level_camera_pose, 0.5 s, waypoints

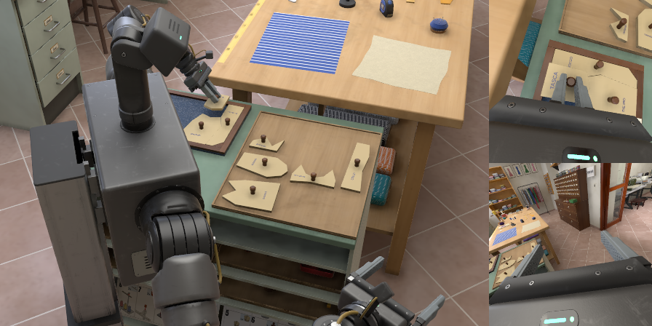R 275 838 672, 70 14 70, 71 -1 -71, 110. L -102 1214 1784, 62 76 -19, -30 0 -95, 16. Base. Camera 2087, 0 65 76, 100 0 0
R569710418570514570571499429110 L475803696562576481470500405016 B500500500

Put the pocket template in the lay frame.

L473809697562576481470500405000
